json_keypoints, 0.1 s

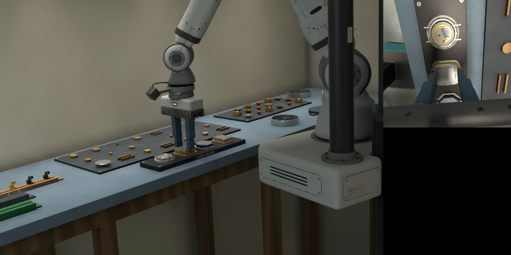R 316 310 34, 0 0 -100, 98 19 0, 35. Camera -1034 1130 454, 82 -52 -23, -54 -84 -6
{"arm": {"points": [315.3, 309.3, 153.5, 288.9, 304.5, 33.4, 342.5, 315.0, 33.7]}}

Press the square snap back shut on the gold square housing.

{"arm": {"points": [315.2, 309.5, 153.4, 298.8, 306.6, 33.4, 332.5, 313.2, 33.5]}}
